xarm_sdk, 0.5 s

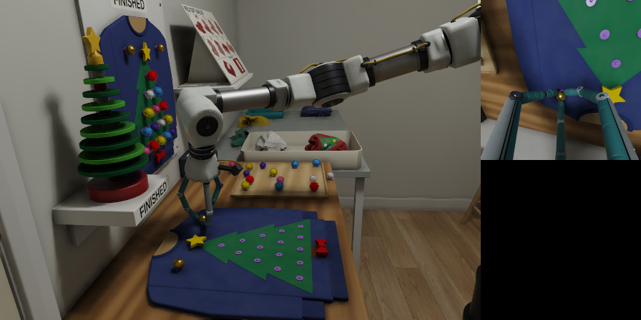R 715 -54 854, 14 -26 -96, 52 84 -15, 17, tips 0 -14 199, 12 7 199, -14 8 199. Base. Camera 466 717 1281, 17 -93 -32, -98 -16 -6
arm.set_servo_cartesian([715.0, -53.9, 853.8, -171.1, 14.8, 150.7])
arm.set_gripper_position(84)
arm.move_thumb(0.0, -14.4, 198.9)
arm.move_index(12.4, 7.4, 199.0)
arm.move_middle(-14.1, 8.1, 199.1)
base.move(0.0, 0.0, 0.0)

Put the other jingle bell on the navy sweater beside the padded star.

arm.set_servo_cartesian([714.9, -53.9, 852.1, -171.1, 14.8, 150.7])
arm.set_gripper_position(137)
arm.move_thumb(0.0, -21.2, 199.0)
arm.move_index(18.4, 10.2, 198.9)
arm.move_middle(-19.6, 11.1, 199.2)
